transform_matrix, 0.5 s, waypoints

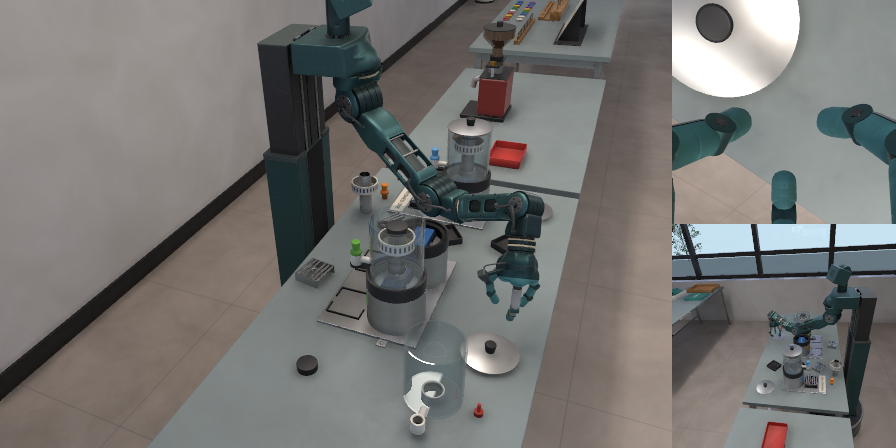R 563 -308 91, -6 4 -100, -21 98 5, 51, tips 0 -34 153, 29 17 153, -29 17 153. Base. Camera 632 -1422 1008, -35 77 -54, 92 38 -5
matrix: -0.975 -0.211 -0.064 0.563 -0.214 0.976 0.038 -0.308 0.054 0.051 -0.997 0.091; gripper: 0.051; thumb: 0.000 -0.034 0.153; index: 0.029 0.017 0.153; middle: -0.029 0.017 0.153
base: 0.000 0.000 0.000

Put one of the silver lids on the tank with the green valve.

matrix: -0.972 -0.236 -0.004 0.540 -0.236 0.972 0.006 -0.393 0.003 0.007 -1.000 0.079; thumb: 0.000 -0.033 0.153; index: 0.029 0.017 0.152; middle: -0.029 0.017 0.152
